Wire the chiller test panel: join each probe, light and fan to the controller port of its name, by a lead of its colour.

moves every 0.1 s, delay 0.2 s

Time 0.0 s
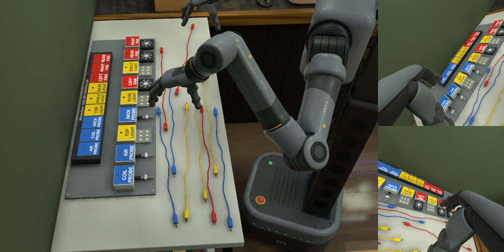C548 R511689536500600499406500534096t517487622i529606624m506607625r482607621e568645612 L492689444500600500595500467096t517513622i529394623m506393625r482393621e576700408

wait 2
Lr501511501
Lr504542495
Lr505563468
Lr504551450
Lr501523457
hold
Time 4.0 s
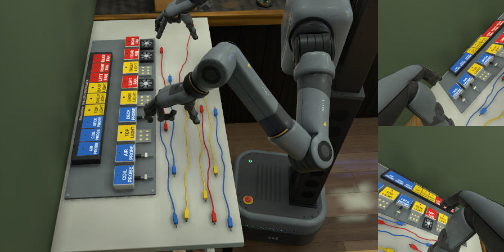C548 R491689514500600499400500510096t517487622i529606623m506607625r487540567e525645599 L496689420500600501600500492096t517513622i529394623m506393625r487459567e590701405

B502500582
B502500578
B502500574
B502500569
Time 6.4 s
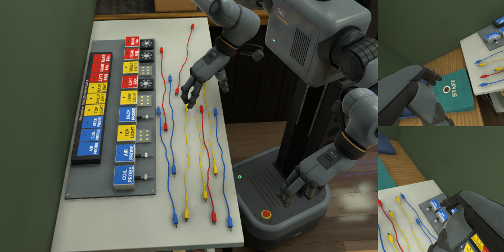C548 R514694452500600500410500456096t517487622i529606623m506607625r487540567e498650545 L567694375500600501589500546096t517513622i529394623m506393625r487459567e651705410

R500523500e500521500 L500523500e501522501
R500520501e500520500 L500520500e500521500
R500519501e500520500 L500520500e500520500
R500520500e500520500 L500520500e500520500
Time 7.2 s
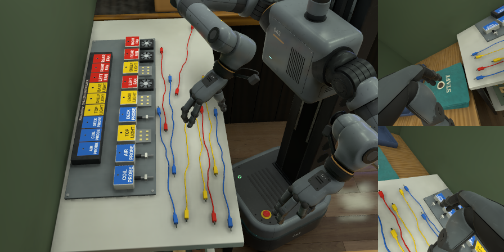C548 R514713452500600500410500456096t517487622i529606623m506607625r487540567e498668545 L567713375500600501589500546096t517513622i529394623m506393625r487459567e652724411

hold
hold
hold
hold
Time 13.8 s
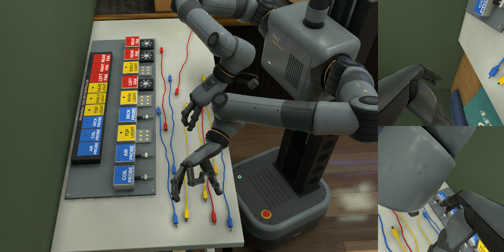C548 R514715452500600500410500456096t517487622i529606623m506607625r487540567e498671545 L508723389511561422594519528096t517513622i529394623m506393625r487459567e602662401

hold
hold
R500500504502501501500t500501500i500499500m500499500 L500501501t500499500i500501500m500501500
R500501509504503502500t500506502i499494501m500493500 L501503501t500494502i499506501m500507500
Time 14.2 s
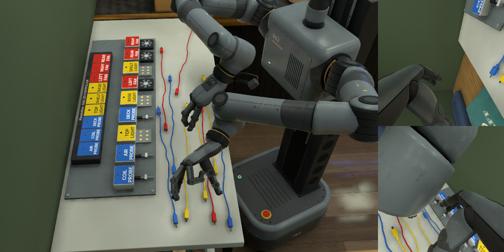C548 R514715452500600500410500456096t517487622i529606623m506607625r487540567e498671545 L508723390511560421594519527096t517513622i529394623m506393625r487459567e601662402

R500502513506504503500t500512502i499489501m500488500 L502505501t500488502i499511501m500512500
R500502516507504503500t500514501i499486501m500488500 L503506502t500486501i499514501m500512500
R501503519509505503500t500511500i499488500m500488500 L503506503t500489500i499512500m500512500
R500505521510506504500t500509499i499489500m500488500e504489498 L503507503t500491499i499511500m500512500
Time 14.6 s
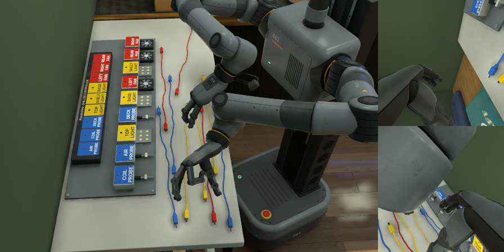C548 R514716456497600506409500459085t517496624i528597625m506598625r487540567e499669545 L509724390511560421594519527085t517504624i528403625m506402625r487459567e601662401

R500506521510506504500t500511500i499489500m500488500e506483499 L503507502t500489500i499511500m500512500
R500506521509506504500t500514500i499488500m500488500e508480500 L503507502t500486500i499512500m500512500
R500506521509506504500t500512500i499488500m500488500e508481499 L503507503t500488500i499512500m500512500
R500507521510506504500t500510500i499488500m500488500e509482497 L503508503t500490500i499512500m500512500
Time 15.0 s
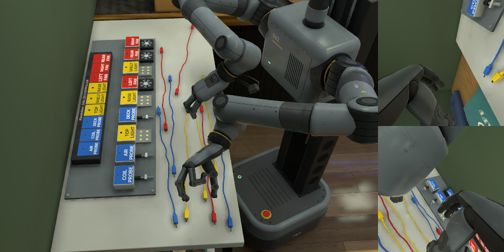C548 R513718465493598520405500467056t517509624i527582625m506583625r487540567e501663545 L510727391511560421594519527056t517490624i527418625m506417625r487459567e601663401

R500509522510506504500t500509500i499489500m500488500e509483497 L503508503t500491500i499511500m500512500
R500510522510506504500t500509500i499494500m500495500e509485497 L503508503t500491500i499506500m500505500
R499510522510505504500t500505500i500496500m500495500e509485496 L503508503t500495500i500504500m500505500
R500510522510505504500t501511497i499492498m500493498r500500499e509486495 L503508503t501489497i499508498m500507498r500500499
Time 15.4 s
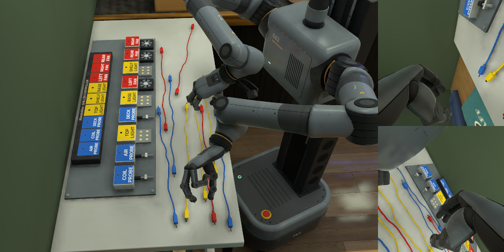C548 R513721474490594532403498475031t517521624i525568625m506570625r487540567e504657544 L511730392511560421594519527031t517479624i525432625m506430625r487459567e600664401

R500511522509506504500t500501500i500499500m500498500r500500499e510488494 L503508503t500499500i500501500m500502500r500501500
R500513522509506504500t500505499i500497499m500497499e510489493 L504509503t500495499i500503499m500503499
R499514521510506504500t501516495i499493498m500492497r500500498e510490490 L504509503501500500500t501484495i499507498m500508497r500500498
R499515521510506504500t500501500i500501500m500499500r500500501e510491489 L504509503t500499500i500499500m500501500r500499500
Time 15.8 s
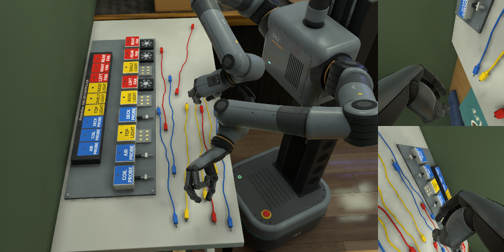C548 R513726485487587548402495483017t517530623i525562624m506563624r487540566e509650541 L512734393510560421594519527016t517470623i525438624m506437624r487460566e599665401

R500516521509506503500t499495502i500505501m500504502e511493488 L504510504t499505502i500495501m500496502
R500517521509506503500t499490503m500506502e511495486 L504510504t499510503m500494502
R499518521510506504500e511497483 L504511504r500500501
R499520520510506504500e512500480 L505512504
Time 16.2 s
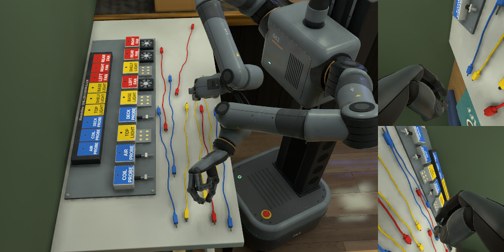C548 R513732495487579561401491491014t517532623i525563624m506563624r487540567e514647536 L514738395510560421594519527014t517468623i525437624m506437624r487459566e598666401

R499522518509506504500e514501477 L505513504
R500523516509505504500e516503474 L506514505
R500523512508505504500e511511475 L506515506
R499523508507504503500e503518479 L506515505
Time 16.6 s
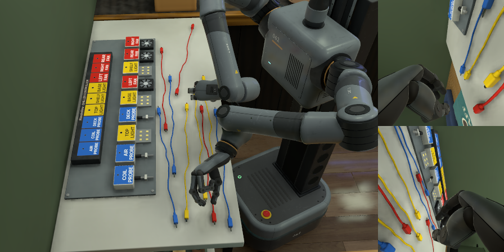C548 R512741504489568572401485498019t517529623i525564624m506564624r487540567e520648526 L516744397510560421594519527018t517471623i525435624m506436624r487459567e596668400

R499519503505503502500 L505513504
R500513499503502501500 L503510504
R501507499
L501501501
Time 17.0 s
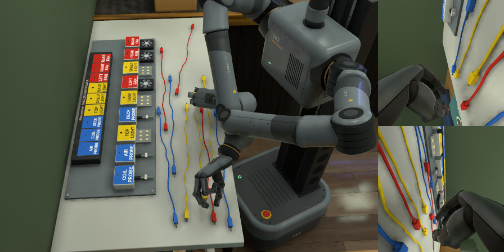C548 R512749507490561579402481502019t517529623i525564624m506564624r487540567e520653520 L518749398510560421594519527018t517471623i525435624m506436624r487459567e595670400

hold
hold
R499503498 L502503498500502500500
R499506497 L504507495500504500500
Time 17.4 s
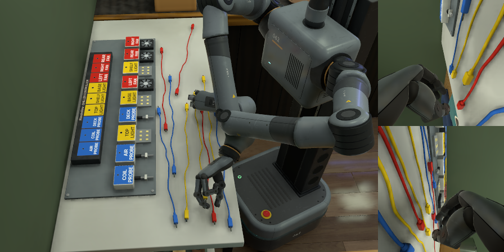C548 R512750507490560579402481503019t517529623i525564624m506564624r487540567e520655518 L519750399510560421594519527018t517471623i525435624m506436624r487459567e594671400

R500510496500501500500 L506511494500505500500
R500513496 L506513494500505500500
R500514498 L504514496
R500512499 L502513498500502500500
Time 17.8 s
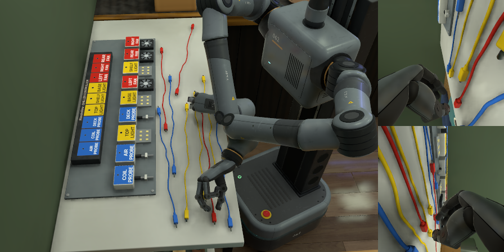C548 R512754505491560579402481503019t517529623i525564624m506564624r487540567e520659516 L520754397506560420596519521019t517471623i525435624m506436624r487459567e597672399

R500510500 L501510500
R500507501t500503500i500498500m500498500 L500507500t500497500i500502500m500502500
R500504500t500505500i500496500m500495500 L500504500t500495500i500504500m500505500
R500503500i500496500 L500502500i500504500
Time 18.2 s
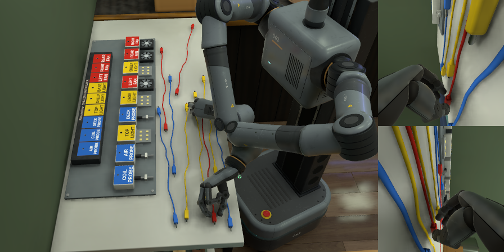C548 R512759505491560579402481503019t517529623i525564624m506564624r487540567e520662515 L521759396504560420596519519018t517471623i525435624m506436624r487459567e597674398

Rt500504500i500495500m500495500 L500501501t500496500i500505500m500505500
Rt500504500i500499500m500495500 Lt500496500i500505500m500505500
Rt500504500m500495500 Lt500496500i499506500m500505500
Rt500504500m500495500 L500501500t500501500i500501499m500505500
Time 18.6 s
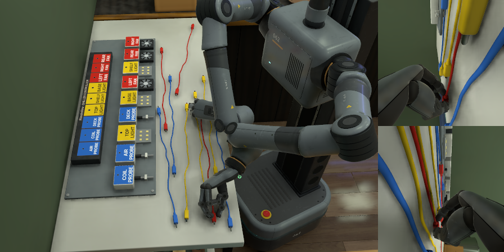C548 R512759505491560579402480503010t517534624i525563625m506558625r487540567e520663514 L521759396504560420596519519009t517466624i525439625m506442624r487459567e596674399

Rt500501500m500495500 Lt500499500i500503499m500503500
Rt500499500m500495500 Lt501494498i500506498m500501499r500500499
Rm500495500 Lt501489497i499508498m500501498r500500497
Rt500504499i500497499m500499499 Lt501488496i499509497m500502498
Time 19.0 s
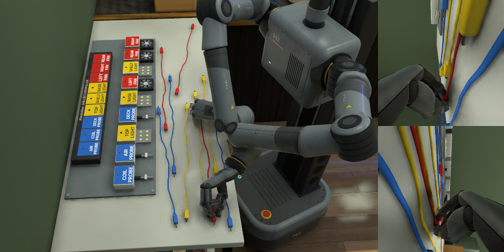C548 R512759505491560579402480503005t517537624i525563625m506552625r487540567e520663514 L521759396503560420596519519006t517466624i525440625m506447625r487459567e596674399

R501500501t501508498i500495499m500499499r500500498 L500499500r500500497
R501497501t501512496i499493498m500498497r500500497 L500496500r500500497
R501493501m500497498 L500491500t502492498r500500497
R500487500r500500497 L500486500t503494499i499507498m500500501r500500497
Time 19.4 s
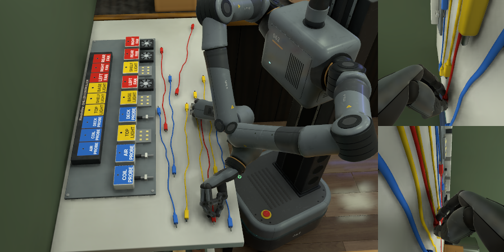C548 R512759505491560579402481503001t517539623i525563625m506549624r487540566e520662515 L521759396504560420596519519002t516463623i525440625m506448623r487459563e597674398

R500482500r500500497 L500482500r500500497
R501482501r500500497 L500481500t503493498m500499500
R500488500r500500497 L500488500t502496499i499506498m500498500r500499498
Lr500499500
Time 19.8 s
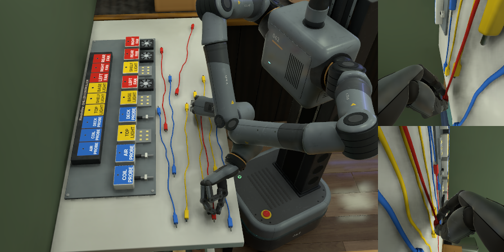C548 R512753505491560579402481503000t516540623i525563625m506549623r487540562e520657517 L521753396504560420596519519003t516464624i525440625m506448624r487459559e600671399

Rr500501497 L500500500
R500500500 Lr500500501
R500499500t502513496i499491497m500496498 L500499500501499500500t502493498m500501500r500500501
R497493498497499499500t504525488i499484494m500490494r500501500 L495493501503497503500t502487495i499509497m500504498
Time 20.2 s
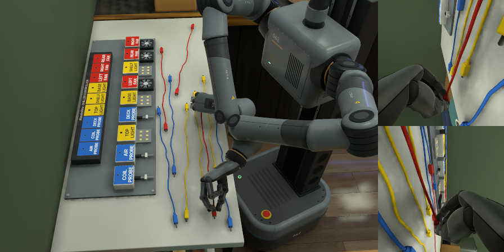C548 R512751505491560579402481503000t516540623i525563625m506549623r487541559e520656518 L521751396504560420596519519005t517464624i525440625m506446623r487458559e601670399

R492486495493498497500t507538478i498477490m500484489 L489485502506495505500t503480493i499513496m500507497r500500499
R487480492489497495500t507538477i498476490m500484489r500501499 L484479503510493507500t503480492i499514495m500506497r500499498
R483476490486496495500 L480475504512492510500t504479492i499516494
R481474488485496495500 L478474505513491511500t505476489i498519492m500504497r500499498
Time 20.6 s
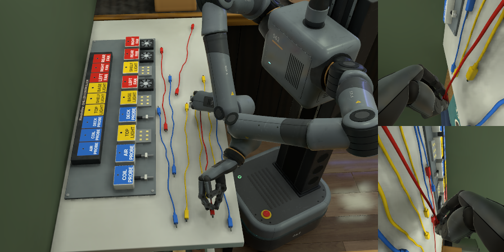C548 R510748503491564576401483503000t516542622i525563625m506547622r487542558e520653521 L519748397505564423595521524001t516462623i525440625m506450622r487458559e601669399

R480475487485496494500i498475489 L477475506513491510500t506473487i498522491m500506497
R479476485485496494500t508536478 L476476506513491510500i498521491m500507496
R477477485485496495500e496487534 L475476506513490510500i498522491
R477478485485496495500 L474477507513490510500
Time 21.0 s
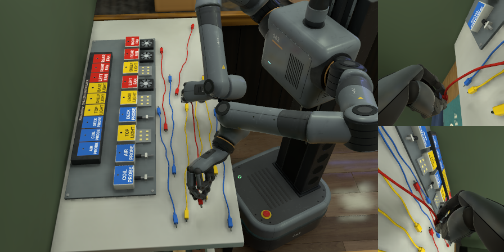C548 R501737497494581558400493499000t516543622i525563625m506546622r486542557e516642540 L508737399503579439585530543000t515460622i525439626m506452621r486457557e599667400

R476478484485495495500 L474478508513491510500
R475479484485495494500 L474479508512491510500t507472486i498523490m500507496
R474481484486496494500 L473480508512491511500
R473482483486496495500 L471482508513491511500
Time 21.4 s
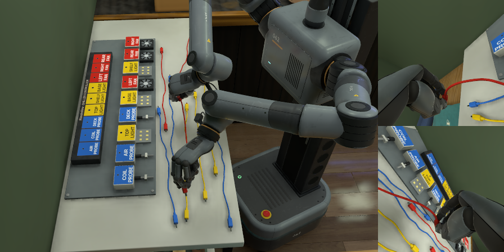C548 R491727489497592539400500493000t516543622i525563625m506546622r486542557e513640554 L497728403498589455573532560000t515460622i525439626m506453620r486457557e592666402

R472483481485496495500 L471483508513491510500i498524490
R472484481485496494500 L471483508513491510500t508468484i498526489m500509495
R472486481485496494500 L470484509513491511500t509465480i498528487m500510493
R471487480484496495500e492511510 L469487510513491511500t509463479i498529486m500511493
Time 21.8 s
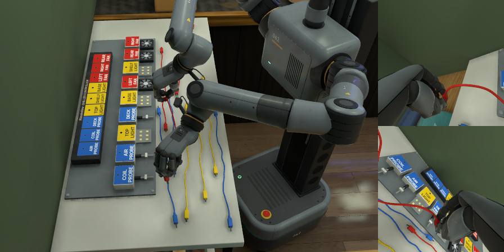C548 R480720481504598518401507486000t516543622i525563625m506546622r486542557e510644562 L484720407489595471559530575000t515460622i525439626m506453620r486457557e585667405

R470489479485496495500 L468489510513491510500i498530486m500512493
R469491478485496495500 L467491510513491510500
R470494478485496494500 L466493510513491510500
R474497481487497495500 L470496508510492509500t510462478i498531485
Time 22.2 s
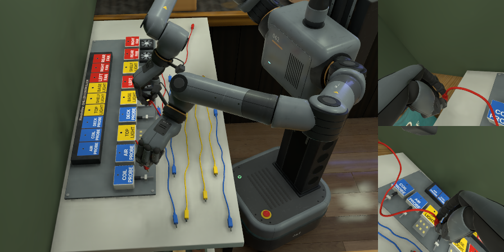C548 R467715471512599498403511478000t516543622i525563625m506546622r486542557e505650565 L470715412476596488543522588000t515460622i525439626m506454620r486457557e575669410

R480499485490497497500 L477498506508494507500
R491500491494498499500 L488499503505497504500
Lt508467483i498528488m500509495r500500499
R502499500 Lt507474488i498524490m500505497r500499498
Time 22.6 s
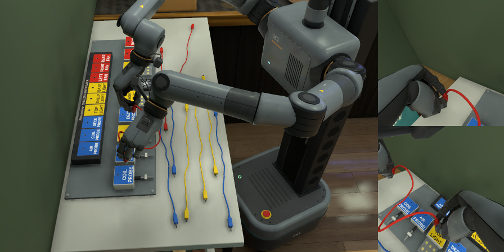C548 R457714463519597482405513471000t516543622i525563625m506546622r486542557e502656564 L458714415466594498531513594000t516460622i525439626m506455620r486457557e568671415

Lt506481493i498521492m500502499
Lt506483494i498520493m500501499
Li498519493r500500501
B500500497
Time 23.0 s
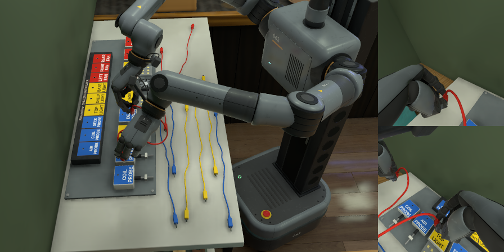C548 R458713463519596481405513471000t516543622i525563625m506546622r486542557e502656564 L458714415466594499531513594000t516462623i525440626m506454621r486456555e568671415

Lt506480493m500502499 B500500490
B500500478
R499500501 L499499502 B500500466
B500500454
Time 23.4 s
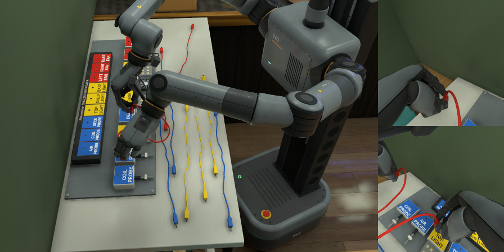C548 R457713465518596481405513473000t516543622i525563625m506546622r486542557e503656567 L456714417466594499532512594000t516462624i525440626m506454621r486456556e565671416

R499500503 L499499503 B500500445
L500500502 B500500438
L500499502 B500500432
B500500427
